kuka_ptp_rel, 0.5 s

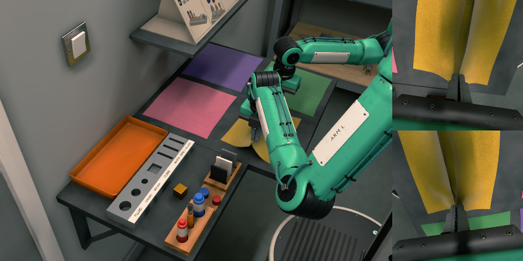R joints 6 16 -39 105 16 -100 -46, 404 -106 48, -1 -1 -100, 100 -4 -1, 3. L joints 19 24 -57 104 28 -94 -35, 409 85 50, 0 -1 -100, -100 4 0, 2. Torso joints 846. Base. Camera 173 987 947, 32 -65 -69, -89 -46 2

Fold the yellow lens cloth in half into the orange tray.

R: PTP_REL {A1 0.33, A2 0.82, A3 -0.53, A4 5.90, A5 -1.30, A6 -2.91, A7 1.23}
R: GRIP(4.4)
L: PTP_REL {A1 0.69, A2 1.02, A3 0.23, A4 6.20, A5 -1.26, A6 -3.65, A7 2.24}
L: GRIP(0.0)
